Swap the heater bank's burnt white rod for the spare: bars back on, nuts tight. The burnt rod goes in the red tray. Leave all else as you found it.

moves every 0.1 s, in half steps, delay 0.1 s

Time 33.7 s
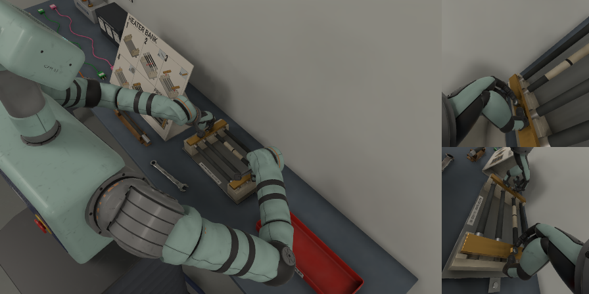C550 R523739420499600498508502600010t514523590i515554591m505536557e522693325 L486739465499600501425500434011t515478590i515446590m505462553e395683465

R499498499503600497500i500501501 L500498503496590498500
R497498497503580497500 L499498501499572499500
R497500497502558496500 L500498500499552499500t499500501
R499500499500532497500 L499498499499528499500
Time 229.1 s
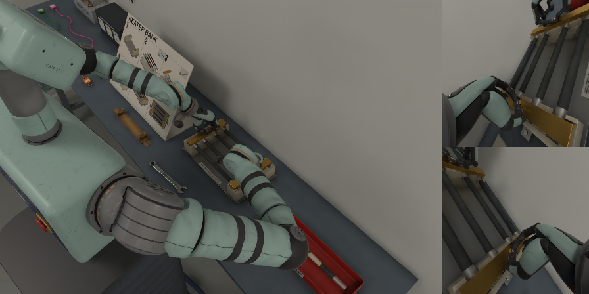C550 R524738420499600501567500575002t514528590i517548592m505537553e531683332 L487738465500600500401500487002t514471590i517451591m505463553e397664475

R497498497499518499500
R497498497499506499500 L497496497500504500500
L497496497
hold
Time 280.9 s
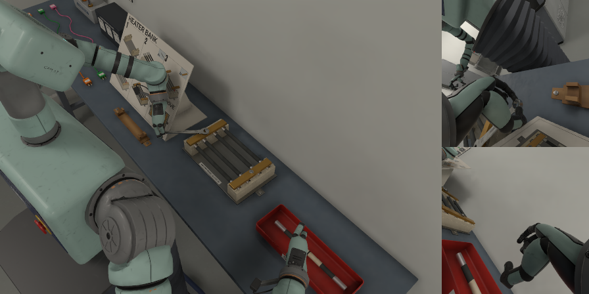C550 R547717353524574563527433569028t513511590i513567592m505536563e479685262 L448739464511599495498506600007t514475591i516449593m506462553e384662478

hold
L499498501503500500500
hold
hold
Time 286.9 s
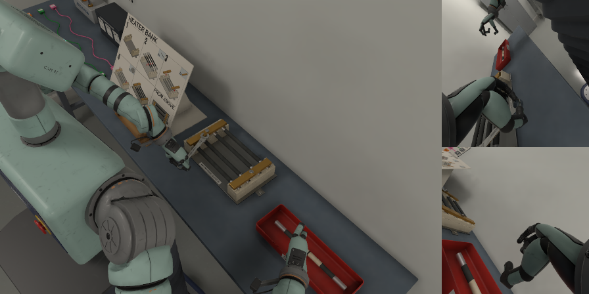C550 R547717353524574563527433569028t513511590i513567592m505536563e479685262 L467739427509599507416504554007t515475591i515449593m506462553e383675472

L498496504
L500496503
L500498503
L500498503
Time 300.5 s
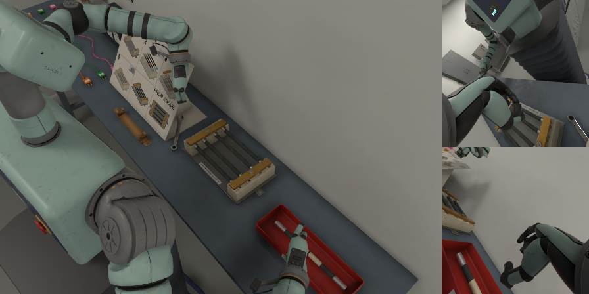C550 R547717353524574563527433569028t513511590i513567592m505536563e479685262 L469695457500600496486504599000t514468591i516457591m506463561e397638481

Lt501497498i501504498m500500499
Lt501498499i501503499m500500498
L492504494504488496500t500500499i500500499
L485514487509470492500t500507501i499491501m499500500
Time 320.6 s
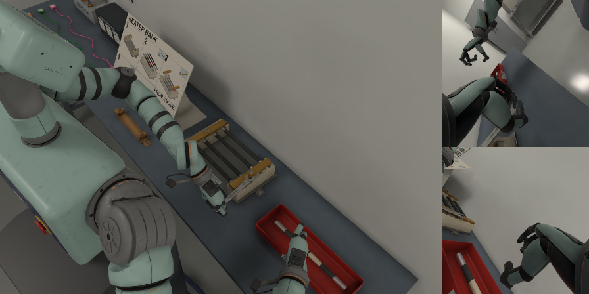C550 R547717353524574563527433569028t513511590i513567592m505536563e479685262 L497738387513599502431508572007t516475591i515449592m505463552e428674454

hold
hold
hold
hold
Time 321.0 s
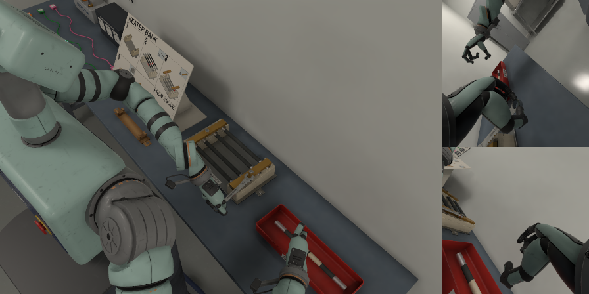C550 R547717353524574563527433569028t513511590i513567592m505536563e479685262 L497738387514599501428509569007t516475591i515449592m505463552e426676454

hold
L499498499500496500500
L497496500501494501500
hold
L499498501500498500500
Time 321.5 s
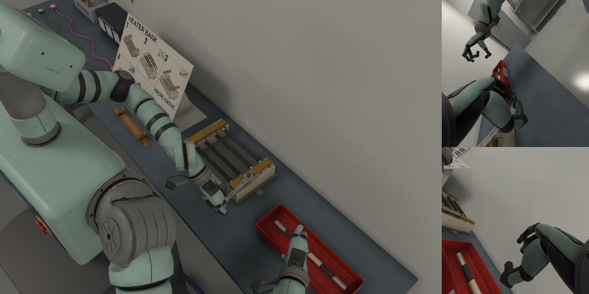C550 R548717353524574563527433569028t513511590i513567592m505536563e479685262 L497738387513599502426508567007t516475591i515449592m505463552e426676454

hold
hold
L497496500
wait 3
L499498501
L500498503
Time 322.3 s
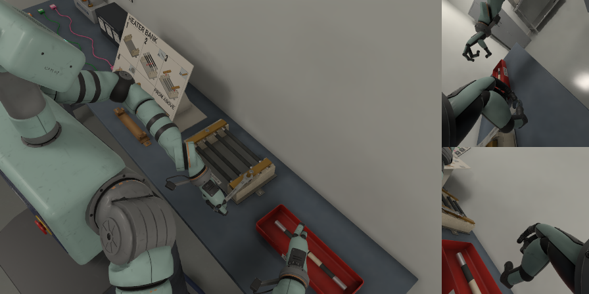C550 R547717353524574563527433569028t513511590i513567592m505536563e479685262 L497739387513599502426508566007t516475591i515449592m505463552e426677454

L498496504
L498496504503500500500
L500498503
L500498503
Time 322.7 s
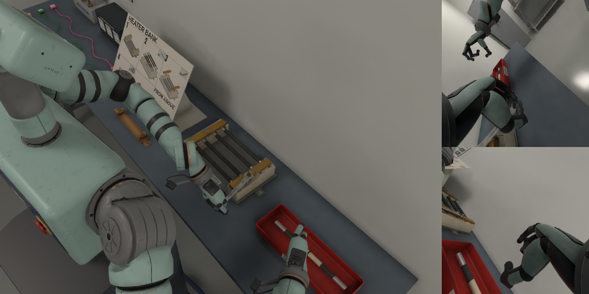C550 R547717353524574563527433569028t513511590i513567592m505536563e479685262 L497738388513599503426507566007t516475591i515449592m505463552e426676454

L498496504501500501500
L500496506
hold
L500498503
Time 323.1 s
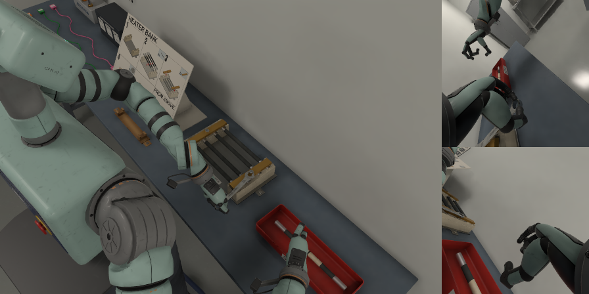C550 R548717353524574563527433569028t513511590i513567592m505536563e479685262 L498738389512599504426506566007t515475591i515449592m505463552e427675454

L500498506
L501496507
L502496509
L502496509
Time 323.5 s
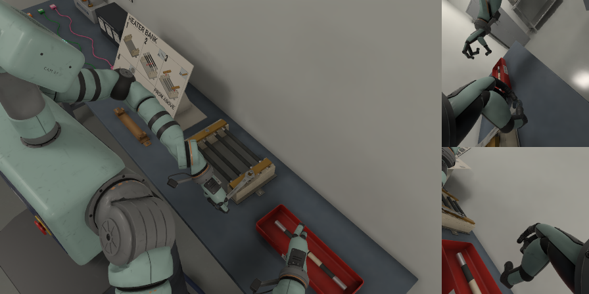C550 R547717353524574563527433569028t513511590i513567592m505536563e479685262 L498738389512599504426506567007t515475591i515449593m505463552e427675454

L502498509
L499498501
hold
hold
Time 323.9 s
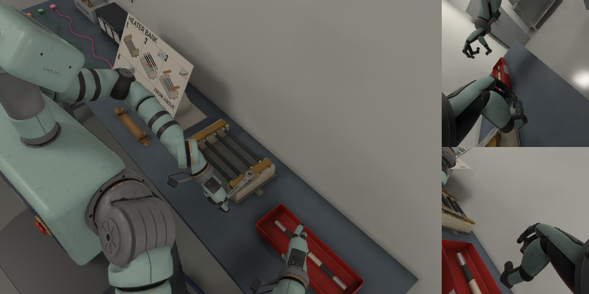C550 R547717353524574563527433569028t513511590i513567592m505536563e479685262 L498738390512599504426506566007t515475591i515449593m505463552e427675455

hold
hold
Lt500482490i504519487
L499498501
L500498503
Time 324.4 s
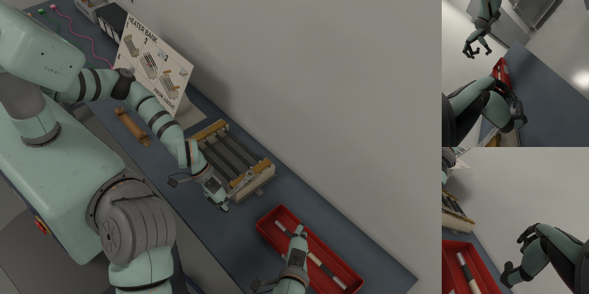C550 R547717353524574563527433569028t513511590i513567592m505536563e479685262 L498739390512599504426506566007t515475591i515449593m505463552e427675454

hold
L501496504
hold
L500498506
L500498506
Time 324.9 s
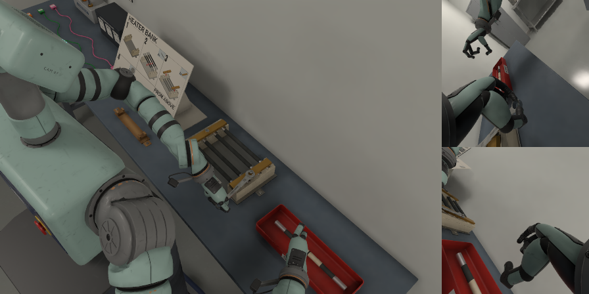C550 R547717353524574563527433569028t513511590i513567592m505536563e479685262 L498738390512599504426506566007t515475591i515449593m505463552e427675455

hold
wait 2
L487498515500514500500
L472498529501528501500
L467498536501534501500
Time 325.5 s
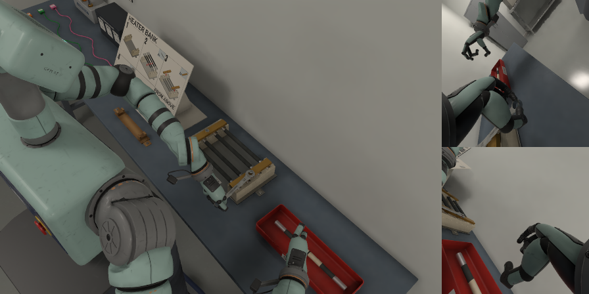C550 R547717353524574563527433569028t513511590i513567592m505536563e479685262 L495739392512599503433506574007t515475591i515449593m505463552e427670458

L467498538500536500500
L469496543500536500500e512434522
L474496546501536501500e494466520
L477496546500536500500e471510519
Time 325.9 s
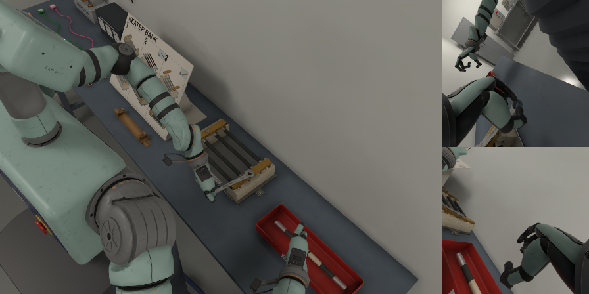C550 R548717353524574563527433569028t513511590i513567592m505536563e479685262 L489739401512599500455505589007t515475591i515449593m505463552e428658463

L480496549500536500500
L484498550500538500500
L487498550497538500500
L490498551500536500500
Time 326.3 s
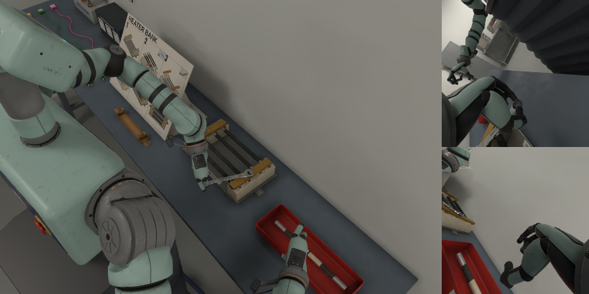C550 R547717353524574563527433569028t513511590i513567592m505536563e479685262 L485738410511599497479505598007t515475591i515449593m505463552e421663466

L494500549500536500500
L497498544500532500500
L499498537500524500500
L499498523500514500500
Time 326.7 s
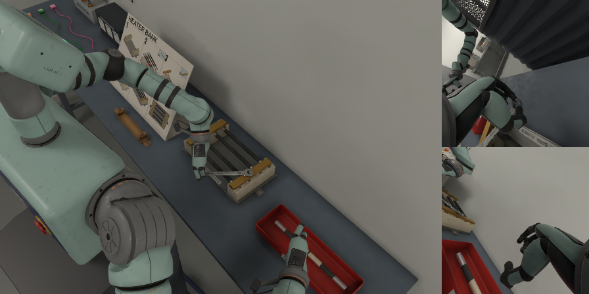C550 R547717353524574563527433569028t513511590i513567592m505536563e479685262 L484738420510599494505506600007t515475591i515449593m505463552e420666465

hold
hold
hold
L501496516501512499500
L503498533501524499500
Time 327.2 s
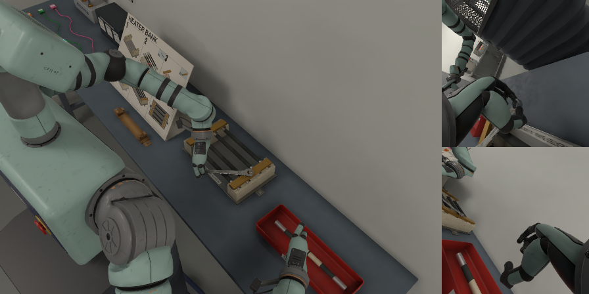C550 R547717353524574563527433569028t513511590i513567592m505536563e479685262 L484738421510599493507506600007t515475591i515449593m505463552e421666465

L506498538500526500500
L507498537500528500500
L510498537500528500500
L511498539500526500500e531508472
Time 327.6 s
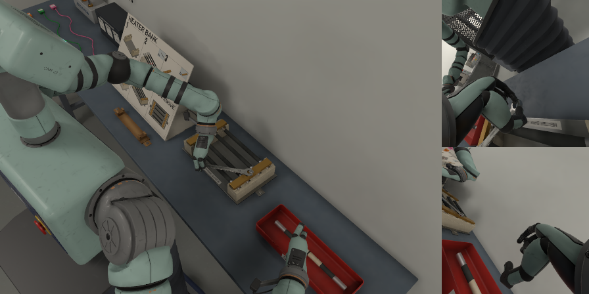C550 R547717353524574563527433569028t513511590i513567592m505536563e479685262 L485738429508599492529506595007t515475591i515449593m505463552e426666460

L514496539501526499500e531512466
L516498535501528499500e536512459
L516498532500526500500e539508453
L514498527500520500500e539504453
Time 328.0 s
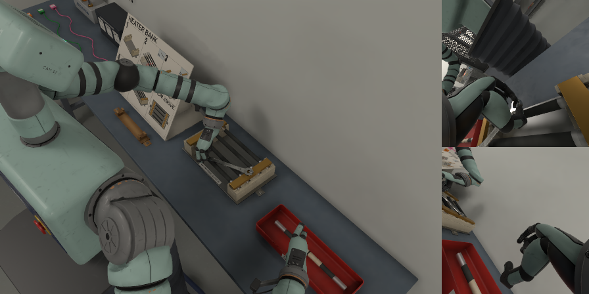C550 R547717353524574563527433569028t513511590i513567592m505536563e479685262 L487738437507599490548506588007t515475591i515449593m505463552e434669452

L509498516501512499500
hold
hold
hold
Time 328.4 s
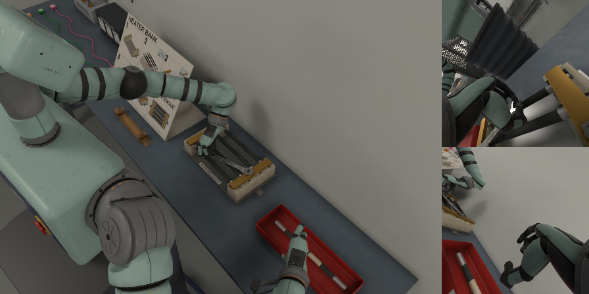C550 R547717353524574563527433569028t513511590i513567592m505536563e479685262 L489739439506599490554505584007t515475591i515449593m505463552e436669449

L499498496500496500500
L495496491501490501500
L492496488501490499500
L493498487501492499500
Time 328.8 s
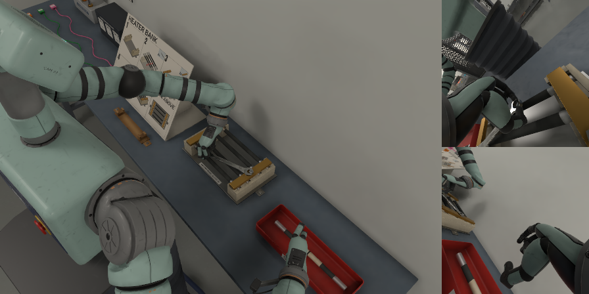C550 R547717353524574563527433569028t513511590i513567592m505536563e479685262 L488738438506599491550505586007t515475591i515449593m505463552e433669453

L495496491500494500500
L494496497
hold
Lt499482490i504520486
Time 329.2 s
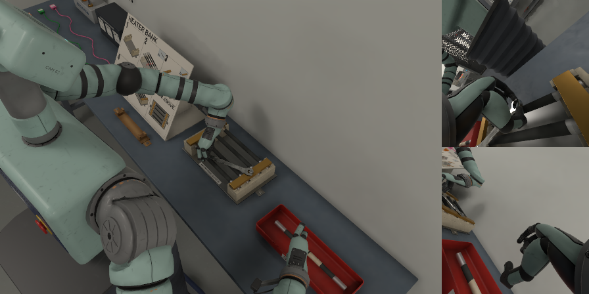C550 R548717353524574563527433569028t513511590i513567592m505536563e479685262 L488739437507599492547504588007t515475591i515449593m505463552e431670454

hold
hold
hold
L496496498
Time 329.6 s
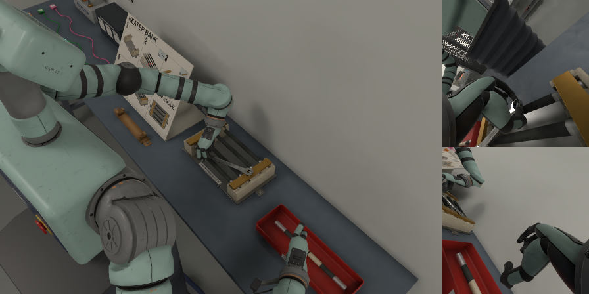C550 R548717353524574563527433569028t513511590i513567592m505536563e479685262 L488739437507599491547504588007t514475591i516449593m505463552e431670454

hold
hold
hold
L494498500
L492498500501502499500
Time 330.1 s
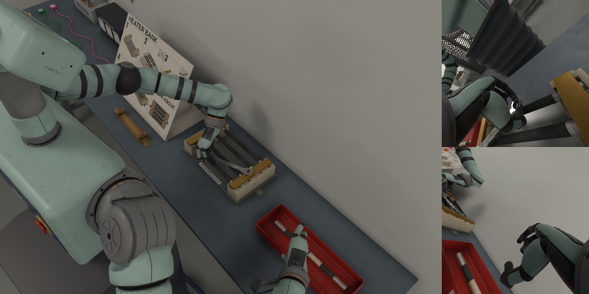C550 R548717353524574563527433569028t513511590i513567592m505536563e479685262 L487739437507599491547504588007t514475591i516450593m505463552e431670455

L489496500
L487496501
L487498501501500499500
L487498501
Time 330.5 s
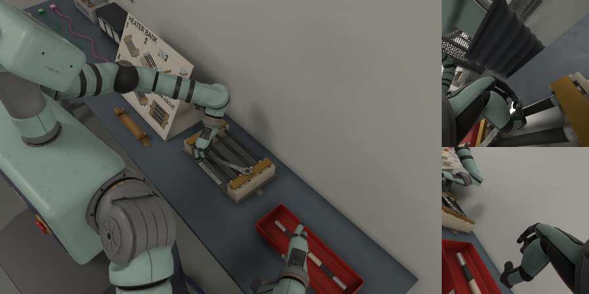C550 R548717353524574563527433569028t513511590i513567592m505536563e479685262 L485739437508599493547503588006t514475591i516450592m505463552e428670457

L489496502
L489496502t502482490i503518487
L490496501501500499500
hold
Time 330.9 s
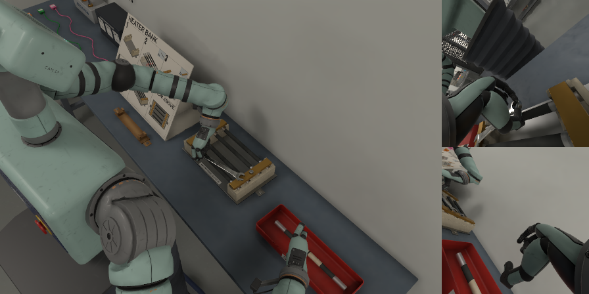C550 R548717353524574563527433569028t513511590i513567592m505536563e479685262 L484738437508599493547502588006t511475591i516450592m505463552e426670458

hold
hold
L489498483499486501500
L480498464496470501500
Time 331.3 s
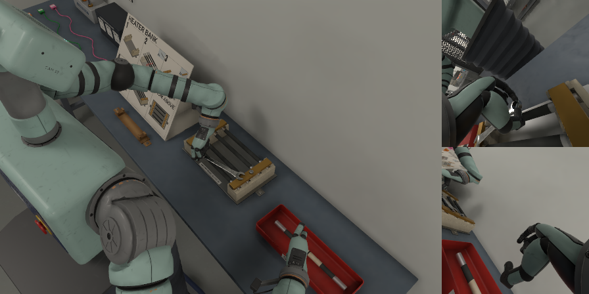C550 R548717353524574563527433569028t513511590i513567592m505536563e479685262 L483738436508599494543502590006t511475591i516450593m505463552e424670460

L476496454496462501500
L479496448496458501500
L484496444496456501500t505482490
L487498441497454500500
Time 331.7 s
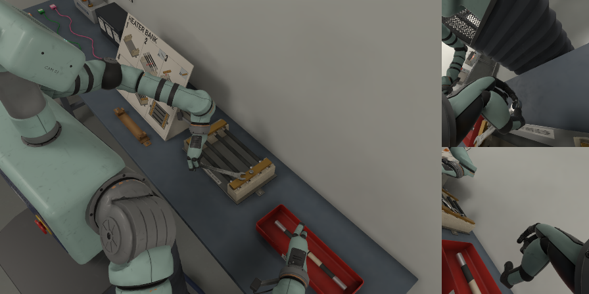C550 R547717353524574563527433569028t513511590i513567592m505536563e479685262 L479738424509599494513504599006t512475591i516450593m505463552e414674465

L492498442497454500500
L498498442496456498500
L502498441496456498500
L508496441497454500500e497504497
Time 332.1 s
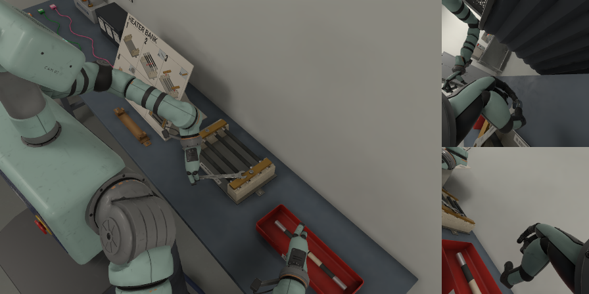C550 R548717353524574563527433569028t513511590i513567592m505536563e479685262 L479739413511599496483506598006t513475591i516450593m505463552e409676466

L512496442499456499500
L518498443499456499500
L522498447499458499500
L522496453500462497500
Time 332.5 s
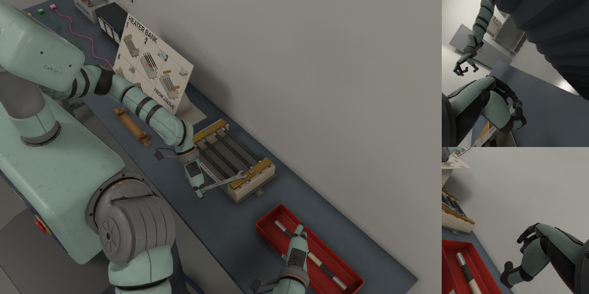C550 R548717353524574563527433569028t513511590i513567592m505536563e479685263 L484739399512599499448507585006t513475591i516450592m505463552e411679462

L520496468500472497500
L515496486499484499500
hold
L500498500501498499500
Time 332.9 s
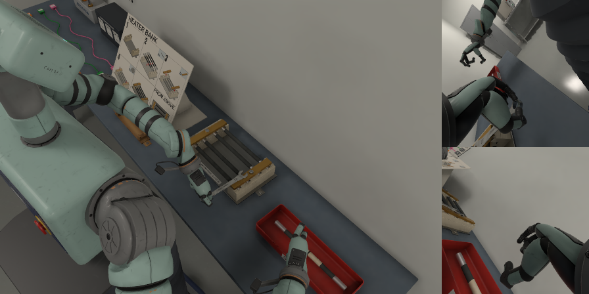C550 R547717353524574563527433569028t513511590i513567592m505536563e479685262 L487738395512599501437507577007t513475591i516450593m505463552e412684458

hold
hold
hold
L497498500501506501500
L497498500501512501500
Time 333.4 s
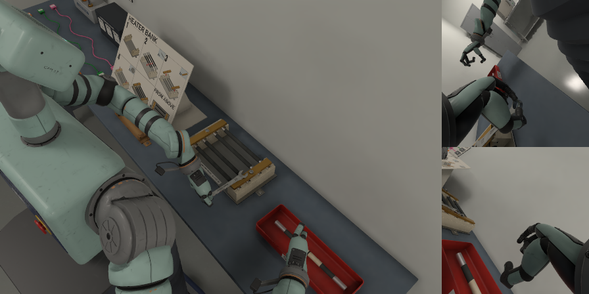C550 R547717353524574563527433569028t513511590i513567592m505536563e479685262 L487738395512599501437507577007t514475591i516450593m505463552e412683458

L499496501501512501500
L501496501501510501500t504481490
L501496501501506501500
hold
